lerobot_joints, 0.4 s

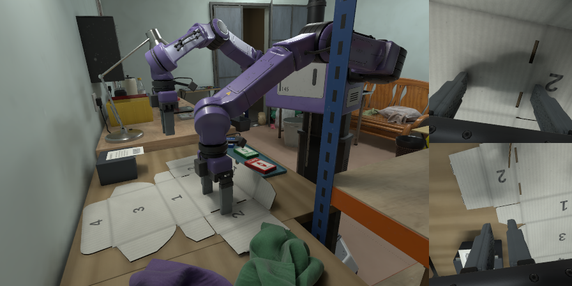R joints 123 5 31 61 -8 -81 60, 629 -132 147, 4 0 -100, 20 98 1, 22. L joints 109 -11 8 50 14 -69 23, 637 107 15, 1 0 -100, 20 98 0, 92. Torso joints 728. Base. Camera 933 506 340, -57 -75 -33, -78 62 -6
{"right_j1.pos": 123.4, "right_j2.pos": 5.3, "right_j3.pos": 30.9, "right_j4.pos": 60.8, "right_j5.pos": -7.6, "right_j6.pos": -81.3, "right_j7.pos": 60.2, "right_grip.pos": 23, "left_j1.pos": 109.4, "left_j2.pos": -11.3, "left_j3.pos": 8.0, "left_j4.pos": 50.4, "left_j5.pos": 14.3, "left_j6.pos": -68.5, "left_j7.pos": 23.2, "left_grip.pos": 98, "t1.pos": 727.8, "forward.pos": 0.0, "left.pos": 0.0, "turn_left.pos": 0.0}

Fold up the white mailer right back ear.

{"right_j1.pos": 110.7, "right_j2.pos": 5.5, "right_j3.pos": 29.0, "right_j4.pos": 51.9, "right_j5.pos": -13.9, "right_j6.pos": -73.4, "right_j7.pos": 53.6, "right_grip.pos": 0, "left_j1.pos": 107.6, "left_j2.pos": -11.4, "left_j3.pos": 7.8, "left_j4.pos": 49.1, "left_j5.pos": 14.1, "left_j6.pos": -68.4, "left_j7.pos": 23.0, "left_grip.pos": 98, "t1.pos": 726.3, "forward.pos": -0.1, "left.pos": 0.0, "turn_left.pos": 0.0}
